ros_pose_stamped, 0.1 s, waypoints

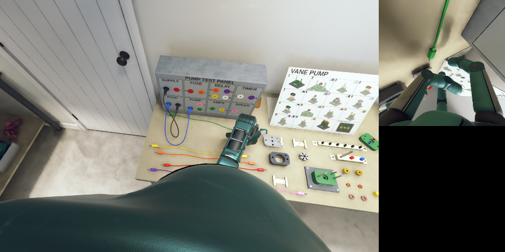R 596 -157 895, 66 -40 -64, 66 -10 75, 35, tips 0 30 106, 20 12 152, -21 12 152. Base. Head 18 61. Camera 93 21 1688, 47 16 -87, 32 -95 0
pose: {position: {x: 0.5957, y: -0.1567, z: 0.8948}, orientation: {x: 0.725, y: 0.541, z: 0.161, w: 0.395}}
gripper: {position: 0.0349}
thumb: {thumb_x: 0.0000, thumb_y: 0.0297, thumb_z: 0.1064}
index: {index_x: 0.0204, index_y: 0.0118, index_z: 0.1521}
middle: {middle_x: -0.0207, middle_y: 0.0120, middle_z: 0.1525}
base: {forward: 0.0000, left: 0.0000, turn_left: 0.000}
head: {pan: 0.321, tilt: 1.057}

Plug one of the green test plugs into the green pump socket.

pose: {position: {x: 0.5940, y: -0.1543, z: 0.8954}, orientation: {x: 0.753, y: 0.503, z: 0.151, w: 0.396}}
gripper: {position: 0.0345}
thumb: {thumb_x: 0.0000, thumb_y: 0.0295, thumb_z: 0.1069}
index: {index_x: 0.0205, index_y: 0.0118, index_z: 0.1521}
middle: {middle_x: -0.0205, middle_y: 0.0120, middle_z: 0.1520}
base: {forward: 0.0001, left: 0.0000, turn_left: 0.000}
head: {pan: 0.319, tilt: 1.056}
